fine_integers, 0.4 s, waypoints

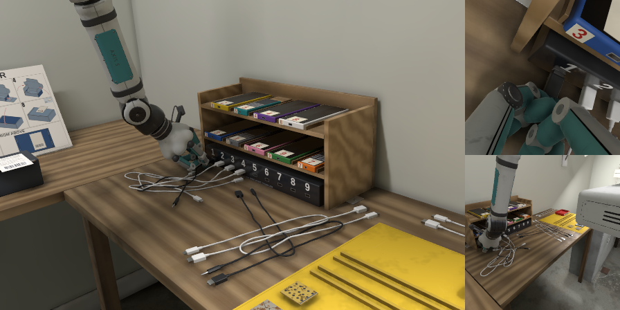R 649 293 17, 66 4 -75, -19 -96 -22, 3, tips 0 -2 140, -21 7 90, 3 14 148, 12 2 116, 11 -9 115. Base. Camera 159 -779 459, 45 82 -34, 86 -50 -7
64898,29349,1667,-27812,3940,-10457,343,0,-249,14006,-2071,748,9037,301,1365,14788,1245,243,11640,1059,-859,11496,0,0,0

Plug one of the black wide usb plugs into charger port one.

65556,29369,1844,-27731,3959,-10567,0,0,68,13661,-2008,677,9332,475,673,14621,1155,-463,11058,1364,-278,10910,3,-1,1
